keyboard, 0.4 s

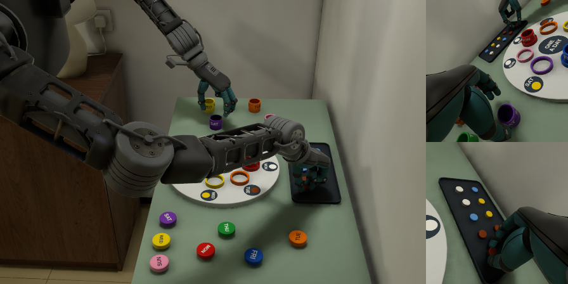R 220 772 918, -1 100 0, 85 1 52, 9, tips 15 33 125, 24 58 125, 6 56 125, -10 41 63. L -3 735 1225, 0 100 0, -91 0 41, 59, tips 15 -10 124, 24 -84 126, 6 -84 125, -10 -40 66. Base. Camera 799, -1 57 82, 100 1 0

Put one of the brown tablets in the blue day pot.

R> a47 r45 w23 q2 x9
